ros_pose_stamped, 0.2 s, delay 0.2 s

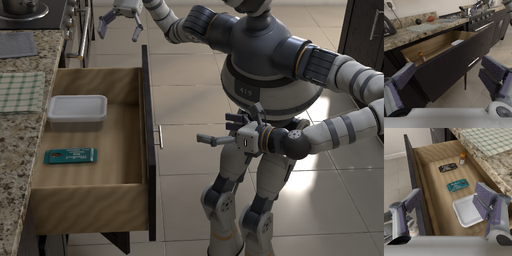R 216 -416 970, 75 33 -57, 41 -91 0, 103. L 395 103 937, 8 -98 -21, -99 -5 -13, 120. Camera 1346 777 1703, -66 -51 -55, -63 77 4
right_pose: {position: {x: 0.2165, y: -0.4162, z: 0.9702}, orientation: {x: -0.868, y: -0.186, z: -0.451, w: 0.095}}
right_gripper: {position: 0.1025}
left_pose: {position: {x: 0.3948, y: 0.1033, z: 0.9369}, orientation: {x: 0.534, y: -0.563, z: 0.491, w: 0.394}}
left_gripper: {position: 0.1200}

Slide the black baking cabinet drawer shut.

right_pose: {position: {x: 0.2688, y: -0.3473, z: 0.9845}, orientation: {x: -0.924, y: -0.170, z: -0.324, w: 0.114}}
right_gripper: {position: 0.0400}
left_pose: {position: {x: 0.3949, y: 0.1033, z: 0.9379}, orientation: {x: 0.534, y: -0.564, z: 0.492, w: 0.394}}
